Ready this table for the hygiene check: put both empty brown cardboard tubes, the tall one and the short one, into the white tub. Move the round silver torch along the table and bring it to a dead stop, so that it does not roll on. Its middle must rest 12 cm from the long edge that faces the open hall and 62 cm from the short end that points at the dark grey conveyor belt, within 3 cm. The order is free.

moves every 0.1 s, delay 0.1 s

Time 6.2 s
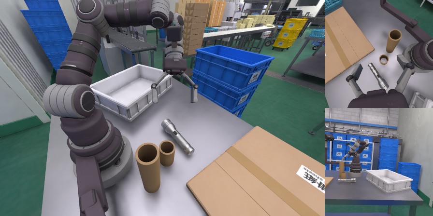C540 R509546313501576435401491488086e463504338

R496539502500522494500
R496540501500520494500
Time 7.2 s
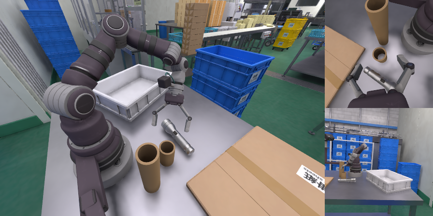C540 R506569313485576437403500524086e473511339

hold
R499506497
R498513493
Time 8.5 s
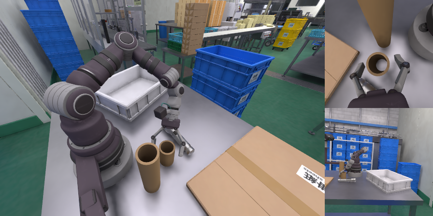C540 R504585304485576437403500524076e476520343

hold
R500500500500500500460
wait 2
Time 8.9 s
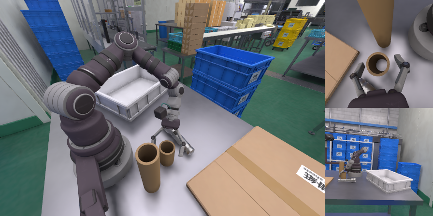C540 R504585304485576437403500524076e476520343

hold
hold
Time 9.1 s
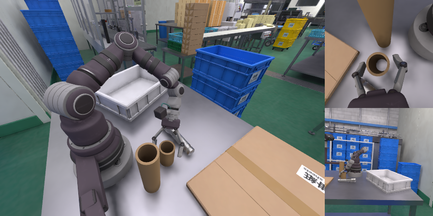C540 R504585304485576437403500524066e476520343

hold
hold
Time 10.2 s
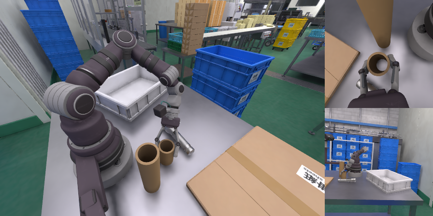C540 R503582305484577438403500525047e474518342

R477463531500511500500
R469462540500516501500
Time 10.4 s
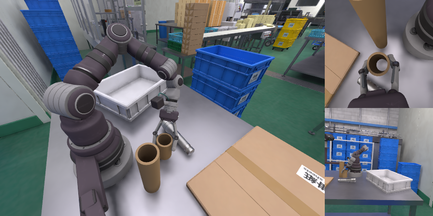C540 R501578307483577438404501527047e473516342

R463464547500520501500
R461467549500522501500
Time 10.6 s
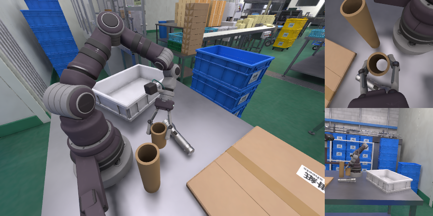C540 R496572314477577440407500536047e470510340

R464471547500522501500
R467474543500521500500
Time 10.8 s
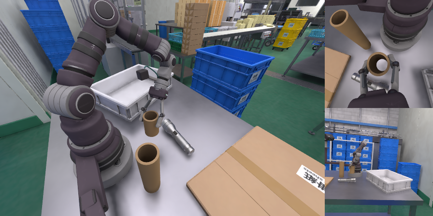C540 R490567322470577443412500547047e469505336

R470477540500521500500
R471479539500522500500
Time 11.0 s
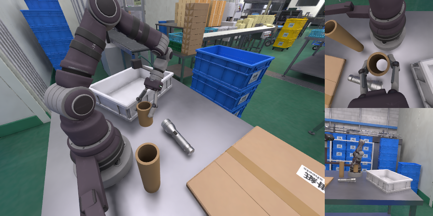C540 R485563329464577447417500556047e471501331

R471481540500523500500
R470482542500524500500
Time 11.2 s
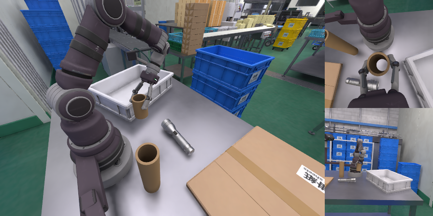C540 R480559335458576451425501566047e474500327

R468484544501525500500
R468486545501526501500
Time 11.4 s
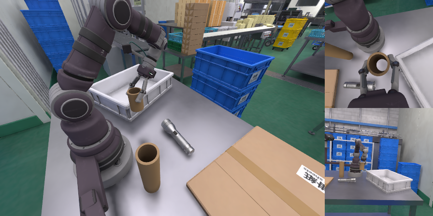C540 R474556344451577458436501577047e479501324

R468489546501526501500
R468492547501526501500
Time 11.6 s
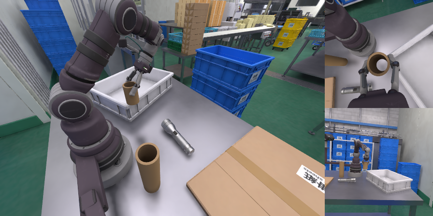C540 R470555349447577464444501583047e480502323

R468496547501526501500
R469500548501526500500
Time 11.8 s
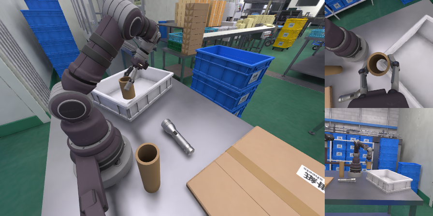C540 R465553356443577471456501590047e482504324

R469503548501526500500
R469506549501526500500
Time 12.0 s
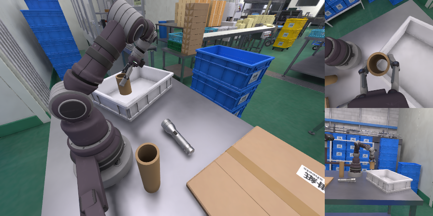C540 R460554364439577480469501595047e483506327

R469508550501527501500
R469512552501527501500
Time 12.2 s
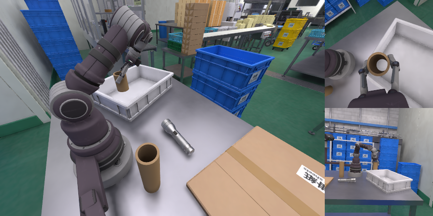C540 R455555371437577488483501598047e482508330

R468516554500527501500
R468522554500526500500
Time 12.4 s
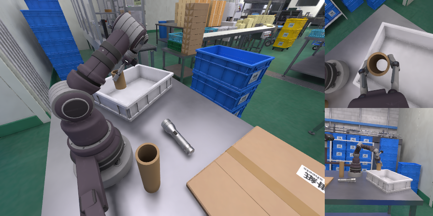C540 R450557380436577498497500600047e481511333

R469528553500525500500
R473535547501522500500
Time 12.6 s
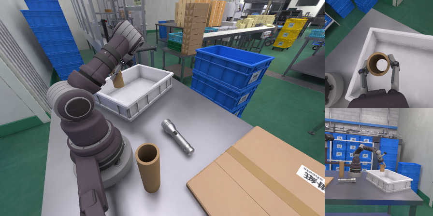C540 R445560388436577506511501599047e479514338

R478541538501519500500
R485543526501515500500
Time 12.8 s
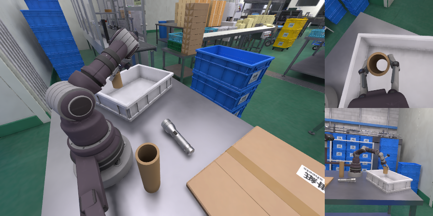C540 R439567397438577515525501597047e474521344

R491541515501510500500
R496535507501506500500
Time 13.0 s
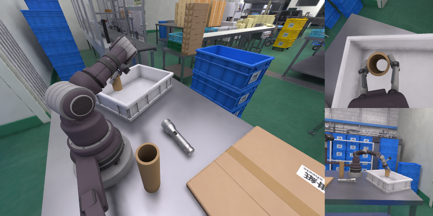C540 R437574400439576520531500595047e473525346

R499529503
R500521501
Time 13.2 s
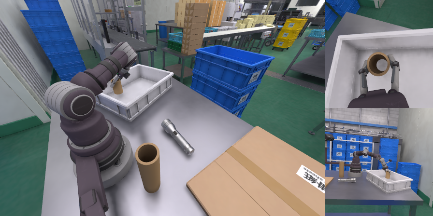C540 R437579401439576521533500594047e473528347

R500515501
hold
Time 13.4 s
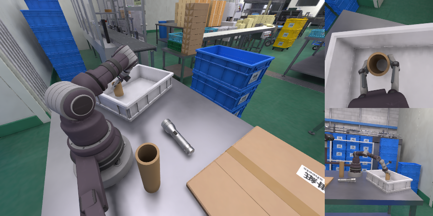C540 R437582401439576522533500594047e473529347

hold
hold
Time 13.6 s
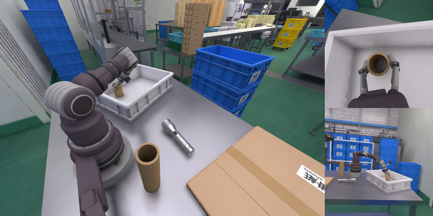C540 R437583401439576522533500594047e473530347

R501501500500500500527
hold
hold
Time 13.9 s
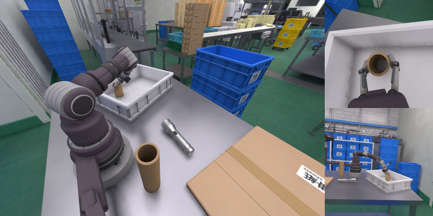C540 R437583401439576522533500594048e473530347

hold
hold
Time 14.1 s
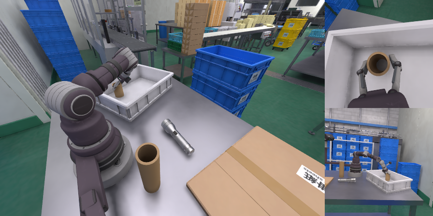C540 R437583401439576522533500594058e473530347

hold
hold
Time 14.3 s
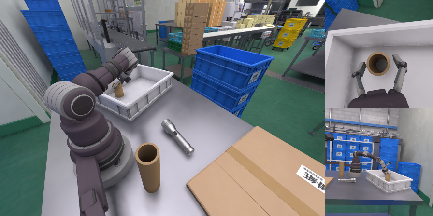C540 R437583401439576522533500594074e473530347

hold
R502496496500500500512
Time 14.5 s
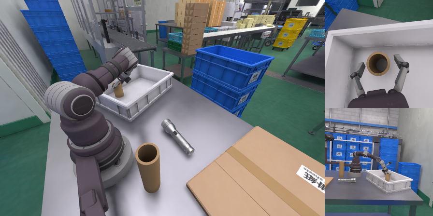C540 R437583401439576522533500594074e473530347

R505491490
R512481480500499500500
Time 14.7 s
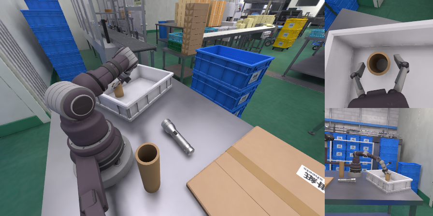C540 R438583400439576522533500594074e473530347

R518472470500496500500
R523466459500490499500e525463470
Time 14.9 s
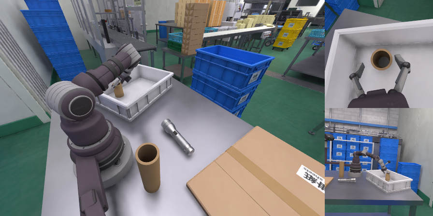C540 R439580397439576522533500594080e476527345

R526464451499484499500
R527469445499479500500
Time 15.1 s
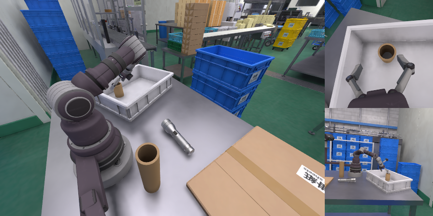C540 R443574391438577519528499596086e481522340

R527475443499476500500
R526482443499475501500
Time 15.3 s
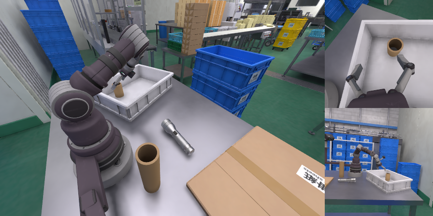C540 R448569382437577512517499598086e484516335

R524487444499474501500
R523491446499474501500
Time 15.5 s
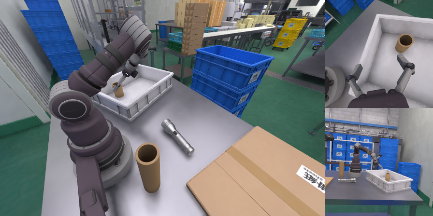C540 R452566373436577503504499600086e486512329

R522493448499474501500
R522494449499474502500
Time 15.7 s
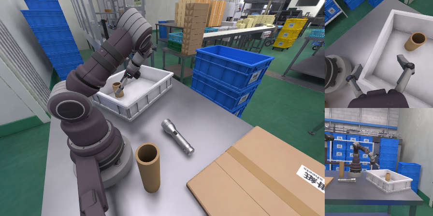C540 R456565365436576494490499599086e487509325

R522494450499474502500
R522494451498474502500
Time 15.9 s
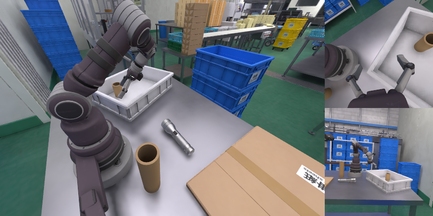C540 R459564357437576485476499597086e486506322

R522494452498474502500
R523494453498474502500
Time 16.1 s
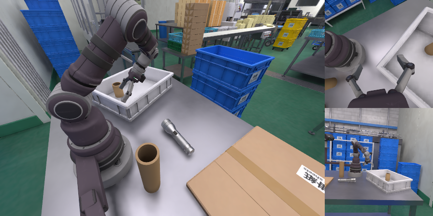C540 R463563349439575476463500593086e485504320

R524494453498474503500
R526494453497474503500
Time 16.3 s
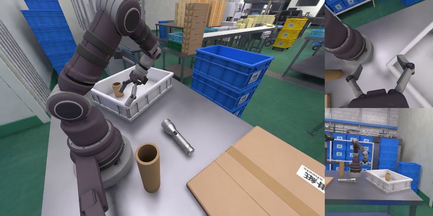C540 R466562341442574467450500587086e483501319

R527493453497474503500
R529492452497474503500
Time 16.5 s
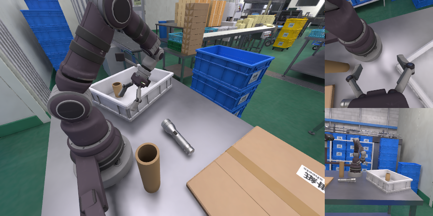C540 R471561334446573458438500579086e479499319

R531491452497475503500
R535490451497475503500e470502526
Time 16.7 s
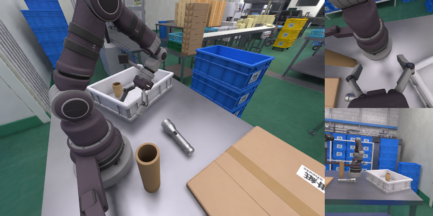C540 R475560326451571450428500569086e474497321

R538489450496475502500e476508528
R539488451496476501500
